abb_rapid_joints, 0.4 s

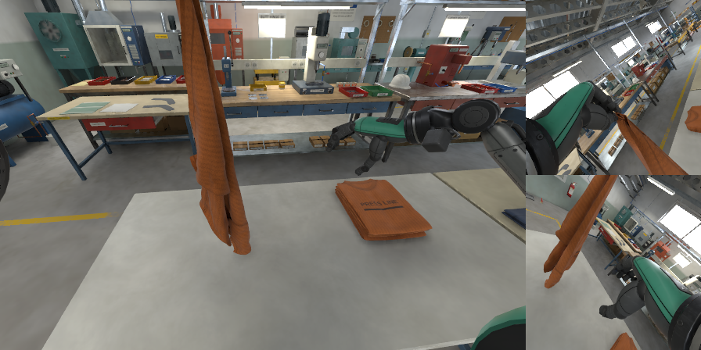R joints 6 60 17 120 84 -66 -12, 454 -293 458, 30 22 -93, 77 52 37, 70, tips 15 4 124, 21 90 125, 4 89 125, -13 90 122, -27 91 109. L joints 93 11 -21 66 67 -76 -10, 577 26 802, 40 -51 -76, -48 59 -65, 0, tips 11 -43 123, 23 -50 126, 4 -48 126, -13 -47 122, -28 -49 110. Torso joints 436. Base. Head -11 36. Camera 88 -18 711, 79 -16 -59, -20 -98 0
T_ROB_R: MoveAbsJ [6.3,59.8,16.9,120.0,84.5,-66.0,-11.6], vmax, fine, tool0;
T_ROB_R: g_MoveTo 70.1;
T_ROB_R: Set_thumb [15.0,4.4,124.2];
T_ROB_R: Set_index [21.3,89.6,125.5];
T_ROB_R: Set_middle [4.0,89.3,125.3];
T_ROB_R: Set_ring [-12.7,89.8,121.7];
T_ROB_R: Set_little [-27.2,91.2,108.5];
T_ROB_L: MoveAbsJ [93.3,10.9,-20.8,65.9,67.2,-76.0,-10.0], vmax, fine, tool0;
T_ROB_L: g_MoveTo 0.0;
T_ROB_L: Set_thumb [10.6,-42.7,123.4];
T_ROB_L: Set_index [22.6,-49.9,125.6];
T_ROB_L: Set_middle [4.3,-48.2,125.9];
T_ROB_L: Set_ring [-12.8,-46.7,121.9];
T_ROB_L: Set_little [-28.0,-49.4,109.6];
Set_torso [436.2];
Set_base [0.0,0.0,0.0];
Set_head [-11.4,36.1];

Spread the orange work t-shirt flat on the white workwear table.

T_ROB_R: MoveAbsJ [-1.1,53.5,21.5,125.8,80.2,-61.8,-11.6], vmax, fine, tool0;
T_ROB_R: Set_thumb [15.0,4.3,124.2];
T_ROB_R: Set_index [21.3,89.7,125.5];
T_ROB_R: Set_middle [4.0,89.0,125.2];
T_ROB_R: Set_ring [-12.7,90.7,121.7];
T_ROB_R: Set_little [-27.4,92.0,108.5];
T_ROB_L: MoveAbsJ [93.1,12.6,-26.2,74.0,57.1,-74.0,4.2], vmax, fine, tool0;
T_ROB_L: g_MoveTo 0.4;
T_ROB_L: Set_thumb [21.1,-83.9,96.7];
T_ROB_L: Set_index [17.0,-23.1,110.6];
T_ROB_L: Set_middle [5.2,-34.1,117.4];
T_ROB_L: Set_ring [-12.8,-46.6,121.9];
